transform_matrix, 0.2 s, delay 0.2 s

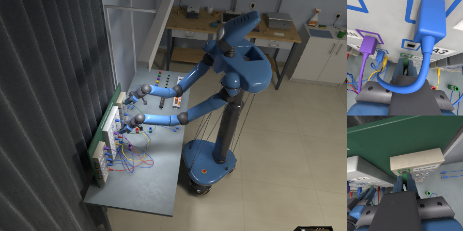R 771 -45 334, 67 -23 -70, -32 -95 0, 15. L 834 133 205, 64 -22 -74, -32 -95 0, 15. Base. Camera 766 1453 1686, -17 -68 -71, -98 20 5
right matrix: 0.663 -0.323 0.675 0.771 -0.225 -0.946 -0.231 -0.045 0.714 0.001 -0.701 0.334; gripper: 0.015
left matrix: 0.698 -0.318 0.641 0.834 -0.233 -0.948 -0.217 0.133 0.677 0.002 -0.736 0.205; gripper: 0.015
base: 0.000 0.000 0.000

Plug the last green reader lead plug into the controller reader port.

right matrix: 0.662 -0.323 0.676 0.776 -0.225 -0.946 -0.232 -0.046 0.715 0.001 -0.699 0.334; gripper: 0.000
left matrix: 0.696 -0.319 0.643 0.839 -0.233 -0.948 -0.217 0.132 0.679 0.001 -0.734 0.206; gripper: 0.000
